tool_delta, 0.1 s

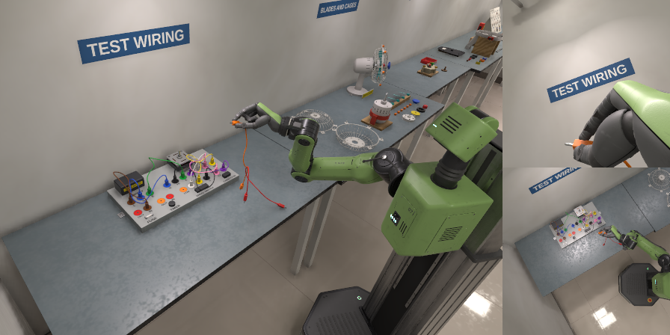R 3 535 933, -92 33 -23, -38 -54 75, 0, tips 16 37 124, 17 57 125, 7 45 63, -10 43 56. Base. Camera 957, 5 61 79, 100 -9 0

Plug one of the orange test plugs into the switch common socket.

R546491532510509499500t503527488i504474487m500500500r500499501 B500500500
